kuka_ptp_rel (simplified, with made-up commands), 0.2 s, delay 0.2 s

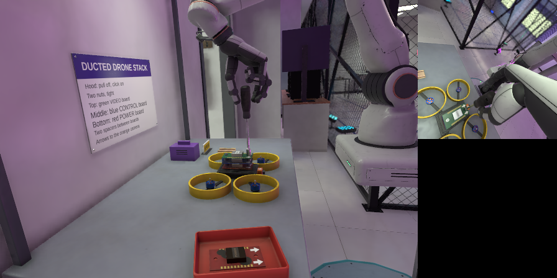R joints -16 18 88 -64 140 108, 492 71 1140, 0 2 -100, -83 -56 -2, 46, tips 21 33 176, 34 100 178, 8 100 178, -14 57 88, -31 56 80. Torso joints 562. Base. Camera 383 887 1215, 28 -93 -25, -96 -27 -8

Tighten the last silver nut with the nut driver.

PTP_REL {A1 -3.46, A2 -6.82, A3 8.37, A4 0.04, A5 -14.55, A6 -7.41}
GRIP(46.0)
SET_ring({ring_x 0.1, ring_y -0.2, ring_z 2.7})
